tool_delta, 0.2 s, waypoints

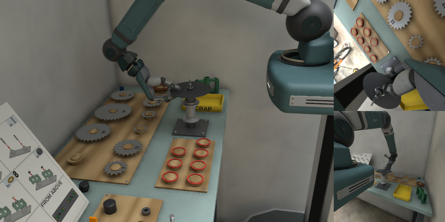R 10 400 962, 99 10 -10, -12 98 -13, 0, tips 15 39 123, 23 52 125, 7 49 124. Base. Camera 533, -2 44 90, 100 5 0

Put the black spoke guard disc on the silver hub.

R499501501501500500500t500524489i498492497m498487492 B500500500
